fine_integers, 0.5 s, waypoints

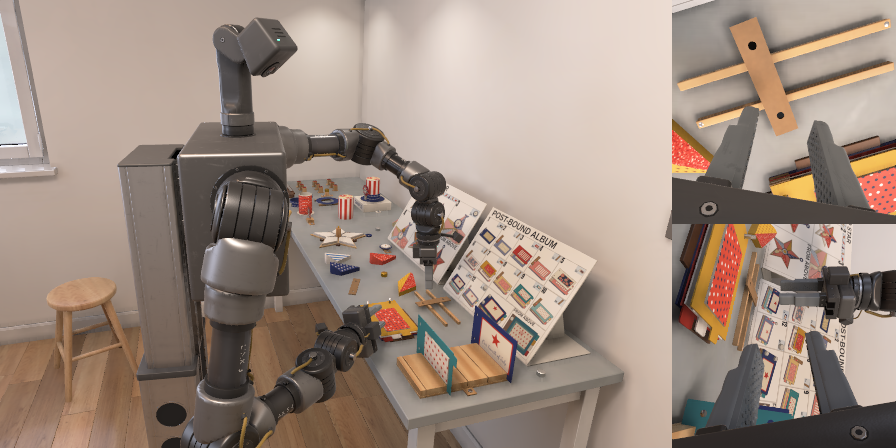R 361 50 104, 63 77 -10, -19 27 94, 32. L 565 257 81, 6 -11 -99, -36 -93 8, 38. Base. Camera 89 -984 731, 15 93 -34, 99 -15 1
36066,5046,10358,3522,19114,15392,3229,56508,25750,8115,29942,-5467,1163,3761,0,0,0

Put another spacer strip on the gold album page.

35363,4779,14460,-1541,14894,12405,3229,58196,26004,4799,31211,2609,0,3761,-1,-1,9
